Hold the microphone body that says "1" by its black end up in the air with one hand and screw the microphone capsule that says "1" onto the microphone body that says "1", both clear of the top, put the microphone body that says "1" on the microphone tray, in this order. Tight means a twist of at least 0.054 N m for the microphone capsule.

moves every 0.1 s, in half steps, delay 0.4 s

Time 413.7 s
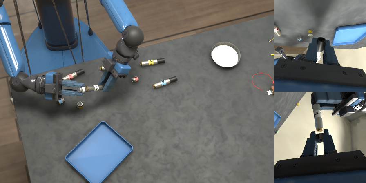C564 R465849418598488483505438578019e378825495 L482862426456576452555481419019e477828527

R503502503
hold
hold
R501500502506506504500
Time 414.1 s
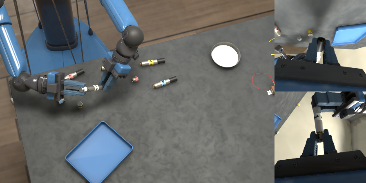C564 R466849419598488483505438578019e378824495 L482862426456576452555481419019e477828527

R501500502515510509500
R501502502520514511500
R501502502525518513500
R501500502526520515500
R501500502526520515500
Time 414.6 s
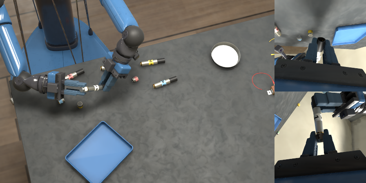C564 R467850419598490480509435575019e377825498 L482862426456576453555481419019e477828527

R503502501526518515500
R503502501526518515500
R501500502528518514500
R501500502527518512500
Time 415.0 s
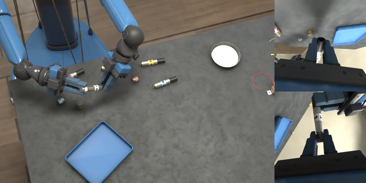C564 R467849419594505466525424559019e374827507 L482862426456576452555481419019e477828527

R501500502525518513500
R503500501526518515500
R503500501528518514500
R503502501528520514500
